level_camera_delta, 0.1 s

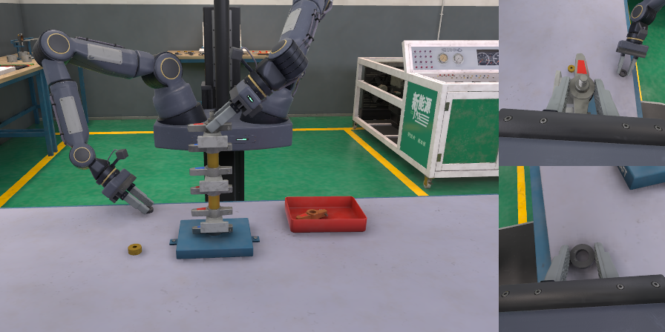R -293 531 1160, 76 65 -6, -8 1 -100, 35. L -83 245 984, -76 64 -7, -9 0 100, 33. Base. Camera 548, 0 33 94, 100 0 0

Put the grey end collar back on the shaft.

R500494500500500500490 L500501500500501500529 B500500500
